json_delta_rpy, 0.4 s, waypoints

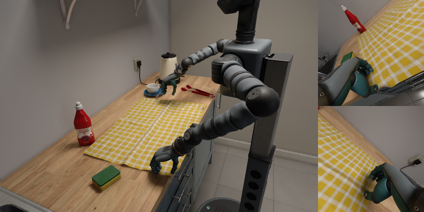R 496 -92 87, 3 1 -100, 96 27 3, 41, tips 15 19 124, 21 74 125, 4 74 125, -12 75 121, -27 77 109. L 184 415 14, 3 1 -100, -97 -22 -3, 40, tips 15 -19 124, 21 -74 125, 4 -74 125, -12 -74 122, -28 -76 109. Camera -202 962 639, 53 -72 -45, -82 -58 -4

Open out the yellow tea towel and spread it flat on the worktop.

{"right": {"position": {"x": 0.6, "y": -0.6, "z": -0.2}, "rotation": {"roll": -0.1, "pitch": 0.1, "yaw": 0.0}, "thumb": {"thumb_x": -0.2, "thumb_y": 0.6, "thumb_z": -0.1}, "index": {"index_x": 0.0, "index_y": 0.1, "index_z": 0.0}, "middle": {"middle_x": 0.0, "middle_y": 0.1, "middle_z": 0.0}, "ring": {"ring_x": 0.1, "ring_y": -0.5, "ring_z": -0.2}, "little": {"little_x": 0.3, "little_y": -0.2, "little_z": 0.6}}, "left": {"position": {"x": 16.8, "y": 3.2, "z": -0.7}, "rotation": {"roll": -0.1, "pitch": 0.2, "yaw": 0.1}, "grip": 0.41, "thumb": {"thumb_x": 0.6, "thumb_y": -2.9, "thumb_z": 0.2}, "index": {"index_x": 0.0, "index_y": 1.2, "index_z": 0.1}, "middle": {"middle_x": 0.0, "middle_y": 0.2, "middle_z": 0.8}, "ring": {"ring_x": 0.0, "ring_y": 3.0, "ring_z": 0.0}, "little": {"little_x": 0.0, "little_y": 3.0, "little_z": 0.0}}}
